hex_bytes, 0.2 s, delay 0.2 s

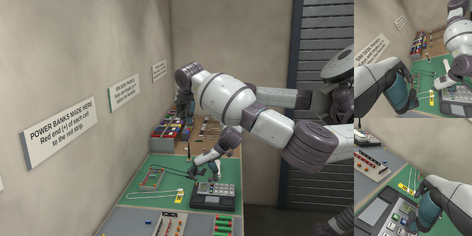R 92 704 1175, -5 100 -2, -98 -5 17, 28, tips 24 25 133, 24 92 135, 8 54 93. L 21 390 1101, 0 100 0, 31 0 -95, 10, tips 24 -37 133, 26 -80 136, 9 -55 93. Base. Camera 773, -1 31 95, 100 4 0

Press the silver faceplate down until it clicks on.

8167B37E683C812571A217FB7C18787F6854876800800800800800800800800800EA7800800800800800800800800800800800800
